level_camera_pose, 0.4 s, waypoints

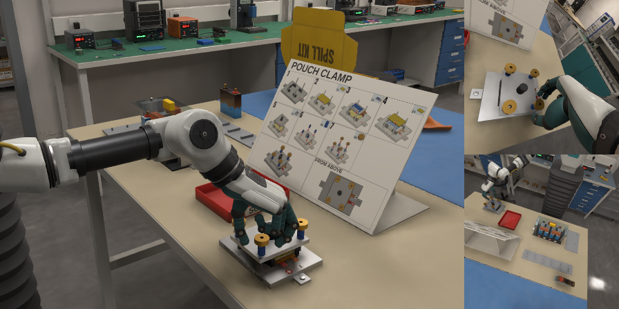R 46 441 667, 0 100 -1, 100 0 4, 42, tips 15 18 124, 23 75 125, 6 75 125, -10 40 66, -22 39 60. Base. Camera 514, 0 40 92, 100 1 0
R511610417500600499600500504042t500500500i500500500m500500500r500500500l500500500 B500500500

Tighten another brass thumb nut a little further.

R511609417500600499600500504041i501500500
